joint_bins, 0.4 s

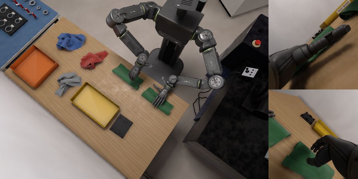R joints 116 25 -122 119 -118 67 -73, 495 -61 913, 0 0 -100, 100 -10 0, 27, tips 12 20 104, 18 59 105, 3 59 105, -11 59 102, -23 61 92. L joints 82 50 -121 121 -8 -64 110, 518 163 796, 43 -3 -90, -90 8 -43, 81, tips 103 -4 28, 22 -122 81, 4 -129 85, -15 -122 82, -34 -104 70. Torso joints 650. Base. Camera 874 176 2095, -24 -16 -96, -55 84 0

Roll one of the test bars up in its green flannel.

128 128 128 128 128 128 128 84 128 128 128 128 128 128 128 128 128 128 128 128 128 128 128 128 121 133 111 135 139 126 255 128 128 128 128 128 128 128 128 128 128 128 128 128 128 128 128 128 128 128
